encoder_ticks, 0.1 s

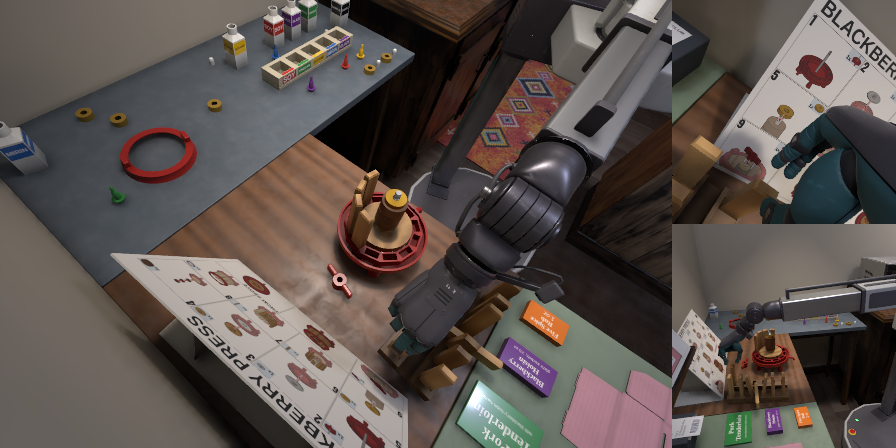R joints 22 85 277 -3 -48 6, 855 -318 150, 0 1 -100, 89 -45 0, 28, tips 15 26 122, 23 70 124, 6 69 123, -9 32 78, -18 32 70. Torso joints 717. Base. Camera 1023 -443 641, -53 -9 -85, -33 94 10
2299,3014,277,2013,1502,2115,28,15,26,122,23,70,124,6,69,123,-9,32,78,-18,32,70,717,0,0,2048

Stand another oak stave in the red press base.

2299,3008,277,2013,1508,2115,22,15,30,122,23,60,123,6,65,123,-8,31,77,-18,33,70,717,0,0,2048
